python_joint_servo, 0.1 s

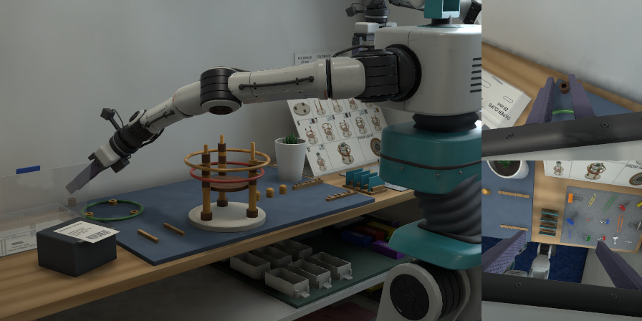R joints 117 46 -94 100 -69 102 -124, 436 -220 303, 0 0 -100, 0 -100 0, 128. L joints 82 41 -113 43 -124 33 -110, 729 568 69, 62 44 -65, 57 -82 0, 26. Torso joints 388. Base. Camera -804 1261 552, 75 -61 -25, -63 -78 0
right.servo_j([2.036, 0.807, -1.637, 1.752, -1.203, 1.775, -2.169])
right.gripper.move(0.128)
left.servo_j([1.435, 0.724, -1.979, 0.754, -2.158, 0.582, -1.919])
left.gripper.move(0.026)
torso.move(0.388)
base.move(0.000, 0.000, 0.000)

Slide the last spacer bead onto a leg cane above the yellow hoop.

right.servo_j([2.036, 0.807, -1.638, 1.751, -1.202, 1.775, -2.170])
left.servo_j([1.424, 0.712, -1.978, 0.730, -2.162, 0.569, -1.912])
